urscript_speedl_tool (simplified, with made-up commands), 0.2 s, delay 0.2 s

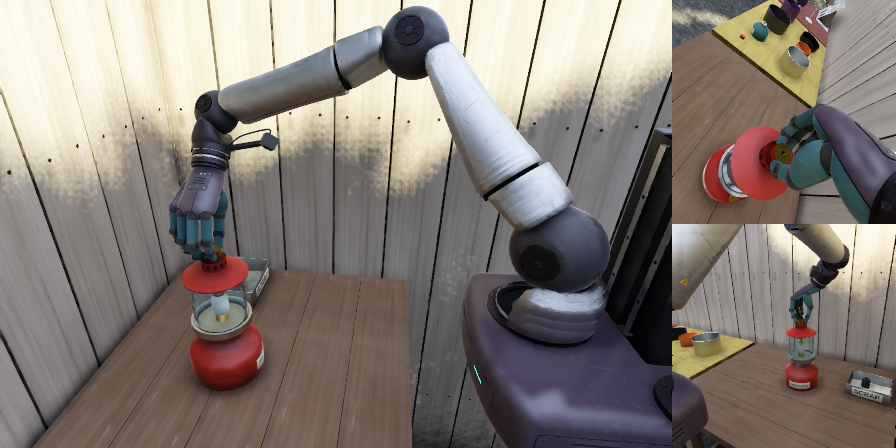R -210 364 608, 0 100 0, -16 0 -99, 22, tips 15 30 124, 21 66 126, 4 67 125, -13 61 122, -27 63 110. Base. Camera 1457, 0 46 89, 100 -1 0

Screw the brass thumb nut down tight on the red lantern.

speedl(in_tool([0.002, 0.008, 0.002, 0.01, 0.01, 1.96]), a=5)
rq_move(237)
set_thumb([0.000, 0.000, 0.000])
set_index([0.000, 0.000, 0.000])
set_middle([0.000, 0.000, 0.000])
set_ring([0.000, 0.000, 0.000])
set_little([0.000, 0.000, 0.000])
set_base([0.000, 0.000, 0.00])
